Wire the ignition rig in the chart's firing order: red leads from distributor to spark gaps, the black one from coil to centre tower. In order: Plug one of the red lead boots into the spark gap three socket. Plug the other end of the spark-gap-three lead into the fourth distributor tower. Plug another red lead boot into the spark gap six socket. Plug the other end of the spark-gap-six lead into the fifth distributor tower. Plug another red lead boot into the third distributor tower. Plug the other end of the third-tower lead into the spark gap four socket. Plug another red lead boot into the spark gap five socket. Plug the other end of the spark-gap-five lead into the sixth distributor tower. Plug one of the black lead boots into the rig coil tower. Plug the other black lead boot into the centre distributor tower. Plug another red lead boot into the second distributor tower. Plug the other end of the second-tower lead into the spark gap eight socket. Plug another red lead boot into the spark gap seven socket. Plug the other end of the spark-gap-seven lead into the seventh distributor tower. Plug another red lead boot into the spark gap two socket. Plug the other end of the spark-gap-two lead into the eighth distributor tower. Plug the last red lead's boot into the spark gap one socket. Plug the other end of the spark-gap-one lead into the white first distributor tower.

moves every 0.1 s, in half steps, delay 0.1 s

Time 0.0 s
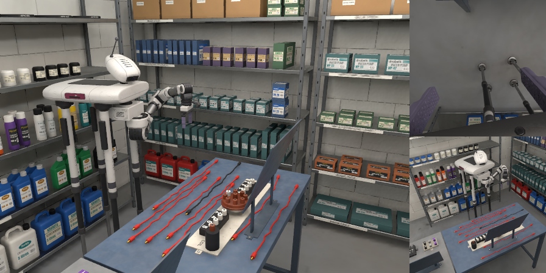C518 R469647764501600500473500404110e416617832

hold
R500496500
R500482500e500482500
R500466500e500464500
R500452500e500454500
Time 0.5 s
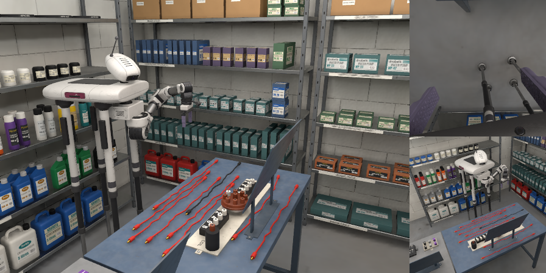C518 R469643764501600500473500404110e416613832

R500446500e502454498
R500448500e502454498
R500456500e500456500
R500460500e500458500
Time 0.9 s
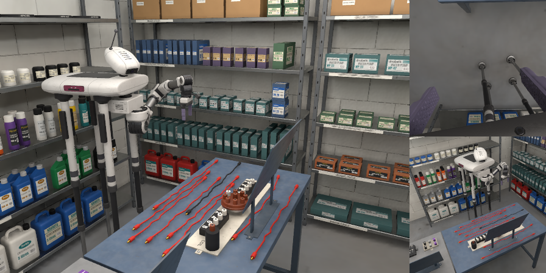C518 R469633764501600499473500404110e417606832

R500460500e500458500
R500464500e500460502
R500476500e498468502
R500492500
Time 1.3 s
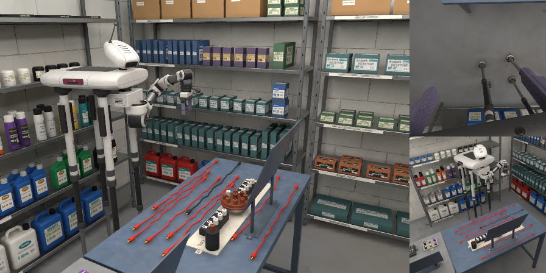C518 R469625764501600500473500404110e417597832

hold
hold
hold
hold
Re512512502
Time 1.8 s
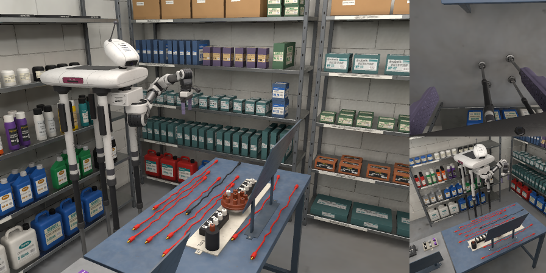C518 R469625764501600500473500404110e416595832

Re522524504
R500500500
hold
hold
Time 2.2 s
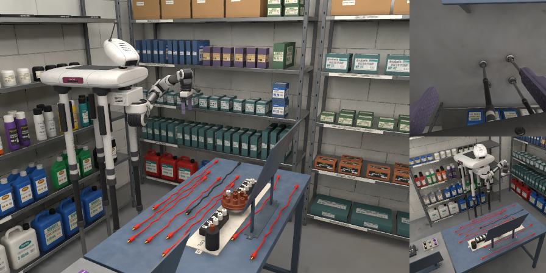C518 R470625764501600499473500404110e419598833

hold
B500497499
B501492497
B502487495
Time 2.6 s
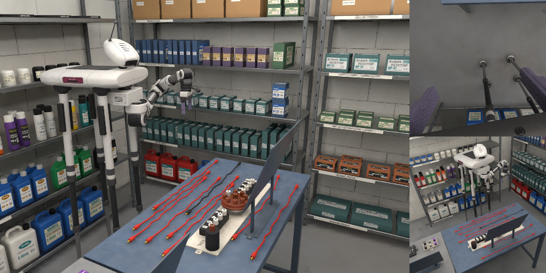C518 R469625764501600499473500404110e419598833

B503482493
B503477491
B503472489
B504468488
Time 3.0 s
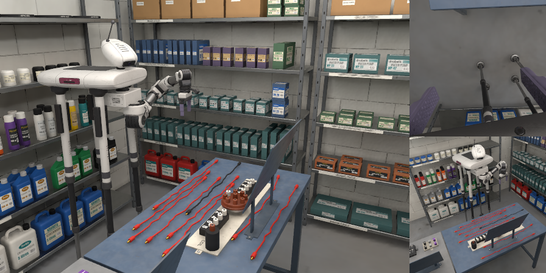C518 R468625750501600499470500405110e419598820

B504465486
B504462485
B505460484
B505458484
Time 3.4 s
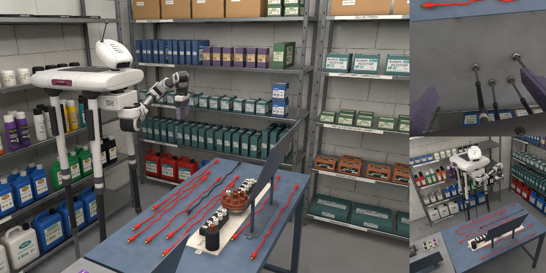C518 R464625728501600499466500406110e419598800

B505457483
B505457483
B505457483
B505458484
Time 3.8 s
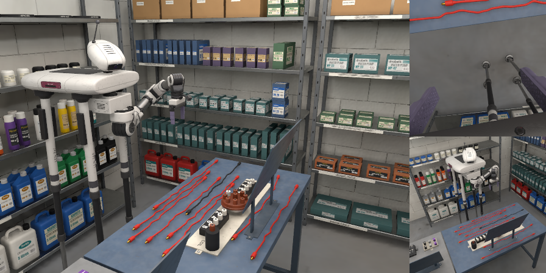C518 R459625706501600499462500408110e418598783

B505460484
B505462485
B504464486
B504467488
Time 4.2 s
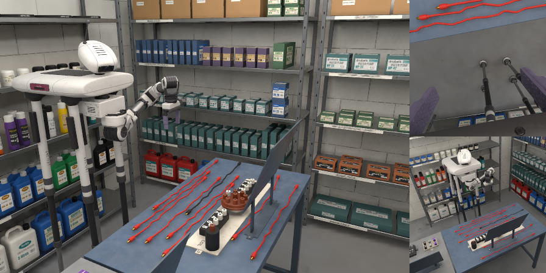C518 R453625681501600499457500410110e415598757

B504471489
B503476490
B502481492
B502485494
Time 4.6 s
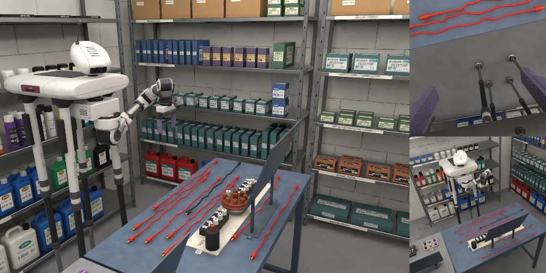C518 R448625666501600500455500411110e412598744

B501490496
hold
hold
hold
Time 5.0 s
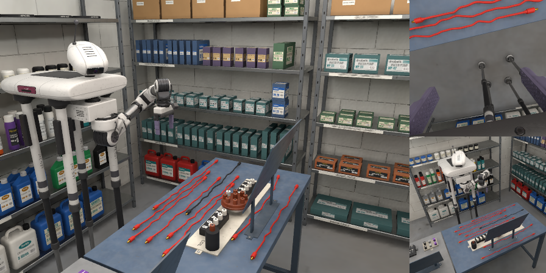C518 R447625663501600500454500411110e412598741

hold
hold
hold
hold
